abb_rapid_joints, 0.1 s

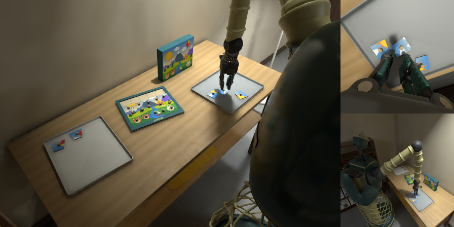R joints 147 42 -46 130 -14 2 28, 303 -609 76, 0 0 -100, -95 -30 0, 23. Torso joints 702. Base. Camera 307 462 859, 19 -69 -69, -96 -27 0
MoveAbsJ [147.1,41.6,-46.2,130.4,-14.3,1.6,28.2], vmax, fine, tool0;
g_MoveTo 22.9;
Set_torso [702.3];
Set_base [0.0,0.0,0.0];

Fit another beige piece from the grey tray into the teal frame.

MoveAbsJ [151.5,45.4,-53.4,131.0,-12.6,3.0,29.5], vmax, fine, tool0;
